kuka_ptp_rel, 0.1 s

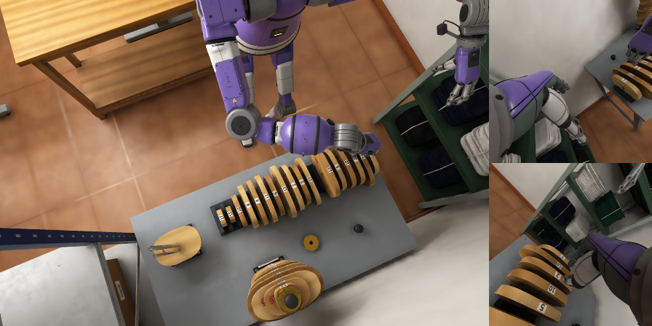R joints 76 5 -68 82 -119 61 143, 472 168 179, 26 3 -97, -12 99 0, 11, tips 15 28 124, 15 65 125, 6 43 74, -10 40 66. L joints 91 109 -73 125 82 -50 21, 366 428 323, 0 0 -100, -100 0 0, 96, tips 15 12 123, 21 -106 124, 4 -106 125, -13 -107 122. Torso joints 477. Base. Camera 630 -283 1187, -23 6 -97, 28 96 0

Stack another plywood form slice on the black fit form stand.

R: PTP_REL {A1 -0.65, A2 -0.16, A3 -0.28, A4 -0.82, A5 -0.28, A6 -0.81, A7 -0.68}
R: GRIP(10.7)
